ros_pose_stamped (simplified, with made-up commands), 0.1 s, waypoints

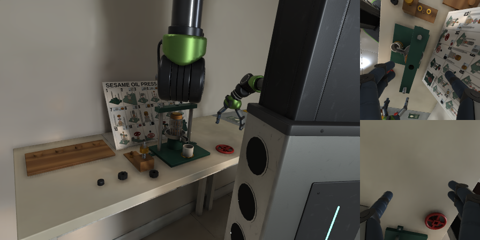R 579 -146 896, 0 0 -100, -65 -76 0, 113, tips 0 -66 146, 12 65 147, -12 65 147. L 449 188 1072, 7 -2 -100, 77 63 4, 102, tips 0 60 146, 12 -58 147, -12 -58 147. Base. Camera -403 313 1242, 93 -18 -31, -17 -98 8
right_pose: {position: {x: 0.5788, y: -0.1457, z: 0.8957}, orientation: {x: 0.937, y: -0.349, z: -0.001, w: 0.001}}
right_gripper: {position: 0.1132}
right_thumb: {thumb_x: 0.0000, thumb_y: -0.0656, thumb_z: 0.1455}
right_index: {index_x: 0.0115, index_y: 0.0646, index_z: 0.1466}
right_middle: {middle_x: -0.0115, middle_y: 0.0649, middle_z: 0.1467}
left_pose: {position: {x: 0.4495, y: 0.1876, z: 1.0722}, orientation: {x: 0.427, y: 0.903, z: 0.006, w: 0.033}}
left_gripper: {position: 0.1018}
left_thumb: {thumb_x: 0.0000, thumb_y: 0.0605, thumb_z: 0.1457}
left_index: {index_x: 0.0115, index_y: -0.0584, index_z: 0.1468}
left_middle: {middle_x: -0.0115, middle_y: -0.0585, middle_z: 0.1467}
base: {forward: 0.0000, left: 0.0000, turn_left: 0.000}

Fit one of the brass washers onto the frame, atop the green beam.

right_pose: {position: {x: 0.5781, y: -0.1460, z: 0.8960}, orientation: {x: 0.938, y: -0.346, z: 0.000, w: -0.001}}
right_gripper: {position: 0.1136}
right_thumb: {thumb_x: 0.0000, thumb_y: -0.0659, thumb_z: 0.1454}
right_index: {index_x: 0.0115, index_y: 0.0649, index_z: 0.1464}
right_middle: {middle_x: -0.0115, middle_y: 0.0649, middle_z: 0.1461}
left_pose: {position: {x: 0.4633, y: 0.2153, z: 1.0784}, orientation: {x: 0.274, y: 0.957, z: 0.021, w: 0.094}}
left_gripper: {position: 0.0823}
left_thumb: {thumb_x: 0.0000, thumb_y: 0.0495, thumb_z: 0.1458}
left_index: {index_x: 0.0115, index_y: -0.0469, index_z: 0.1468}
left_middle: {middle_x: -0.0115, middle_y: -0.0470, middle_z: 0.1468}
base: {forward: -0.0002, left: 0.0000, turn_left: 0.000}
